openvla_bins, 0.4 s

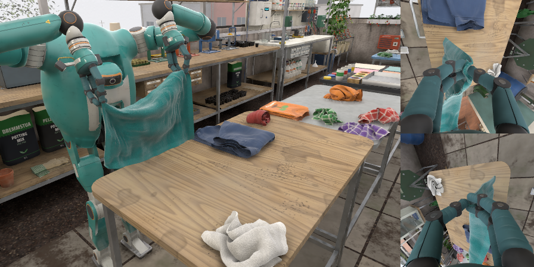R -290 -100 832, 37 93 2, -60 22 77, 0, tips 0 -7 144, 12 8 146, -12 4 146. L -60 -227 1044, 34 94 7, 68 -19 -71, 0, tips 0 7 143, 12 -10 145, -12 -9 145. Base. Camera 1317, -1 -92 -39

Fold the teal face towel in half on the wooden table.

124 131 141 133 123 134 0 128 128 128 128 128 128 128 128 128 127 125 144 137 124 138 0 128 128 128 128 128 128 128 128 128 128 128 128
